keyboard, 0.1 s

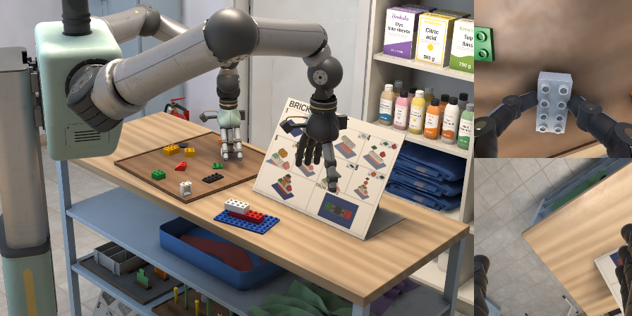R 192 692 1535, 0 100 0, -28 0 96, 126, tips 0 -75 145, 23 74 147, 0 74 147, -23 74 147. L -22 937 2261, 1 100 0, -15 0 99, 25, tips 0 23 144, 23 -100 132, 0 -21 146, -23 -100 132. Base. Camera 1835, 0 39 92, 100 -1 0

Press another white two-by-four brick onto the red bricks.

L> a2 r5 s19 e2 x15 thumb 0 -1 0 index 0 3 2 middle 0 1 0 ring 0 2 2
